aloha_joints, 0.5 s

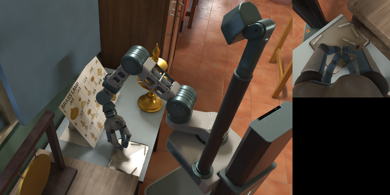R joints -45 13 51 108 -31 51 6, 300 337 52, -63 -1 -78, 55 71 -45, 14, tips 0 -17 158, 17 0 157, 0 17 158, -17 0 157. Torso joints 572. Base. Camera -376 748 1217, 55 -43 -72, -56 -83 7
[-0.782, 0.230, 0.892, 1.882, -0.544, 0.896, 0.104, 0.09, 0.000, -0.017, 0.158, 0.017, 0.000, 0.157, 0.000, 0.017, 0.158, -0.017, 0.000, 0.157, 0.572, 0.000, 0.000, 0.000]

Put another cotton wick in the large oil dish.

[-0.784, 0.236, 0.906, 1.884, -0.553, 0.874, 0.112, 0.09, 0.000, -0.017, 0.158, 0.017, 0.000, 0.157, 0.000, 0.016, 0.157, -0.017, 0.000, 0.157, 0.572, 0.000, 0.000, 0.000]
